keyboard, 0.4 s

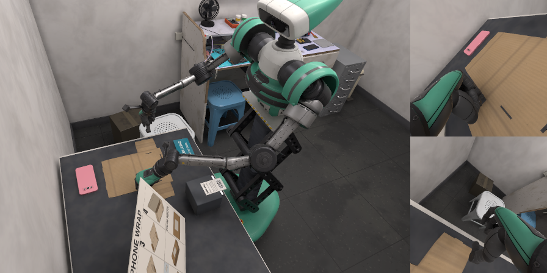R -209 961 1019, 11 96 -24, -38 27 88, 28, tips 16 17 107, 16 77 108, 6 43 74, -10 40 66, -21 39 59. L -161 982 690, -1 100 2, 99 1 13, 0, tips 21 -44 80, 18 -47 124, 6 -44 75, -10 -40 66, -22 -39 60. Base. Camera 995, 6 69 72, 100 -9 0

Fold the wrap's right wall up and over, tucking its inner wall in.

R> x1 L> a13 w31
